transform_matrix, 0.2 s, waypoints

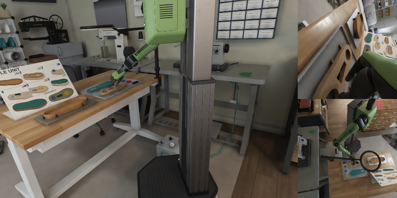R 356 -451 50, 39 -48 -79, 75 66 -2, 16, tips 15 25 125, 15 68 125, 6 44 74, -10 40 66. Base. Camera 192 920 464, -6 -92 -38, -99 9 -7
matrix: -0.527 0.753 0.394 0.356 0.583 0.657 -0.477 -0.451 -0.618 -0.021 -0.786 0.050; gripper: 0.016; thumb: 0.015 0.025 0.125; index: 0.015 0.068 0.125; middle: 0.006 0.044 0.074; ring: -0.010 0.040 0.066
base: 0.000 0.000 0.000

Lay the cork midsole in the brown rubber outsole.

matrix: -0.479 0.776 0.411 0.357 0.606 0.631 -0.484 -0.450 -0.635 0.017 -0.773 0.033; thumb: 0.015 0.025 0.124; index: 0.015 0.069 0.125
